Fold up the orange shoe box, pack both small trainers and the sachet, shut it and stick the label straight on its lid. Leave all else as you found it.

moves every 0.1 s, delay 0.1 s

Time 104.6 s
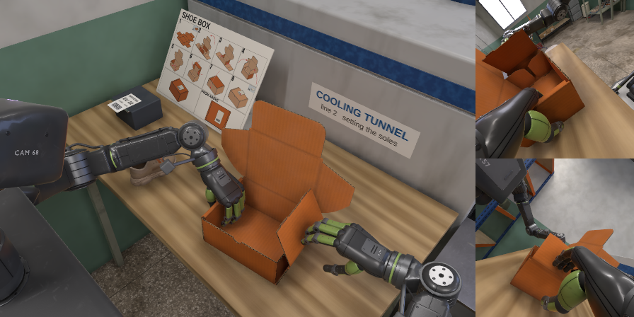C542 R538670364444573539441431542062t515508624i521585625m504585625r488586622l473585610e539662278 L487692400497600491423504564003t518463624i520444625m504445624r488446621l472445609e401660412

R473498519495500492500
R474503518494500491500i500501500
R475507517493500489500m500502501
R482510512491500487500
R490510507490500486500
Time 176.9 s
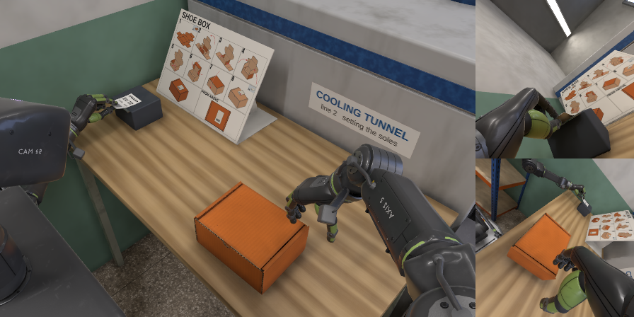C542 R535656368513599496427512567070t515505625i521589625m504589626r488590621l472591608e549592283 L400674497559534573479594473000t515456623i516446625m507457568r490460560l479460555e366680383

L497474496m500500497r500499498l500499498
L509475492
L529478484m500499498r500499498l500499498
L543483477
L547484475e497504489
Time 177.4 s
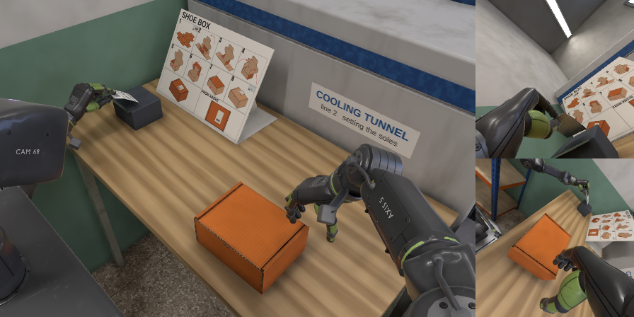C542 R535656368513599496427512567070t515505625i521589625m504589626r488590621l472591608e549592283 L404662493559534573478594473000t515457624i516446625m507456565r490459557l479459552e361679380

L545486472m500499499r499498499l500499499
L539489466499500499500
L534493459499499499500
L531496455499499499500
L530497453499499498500
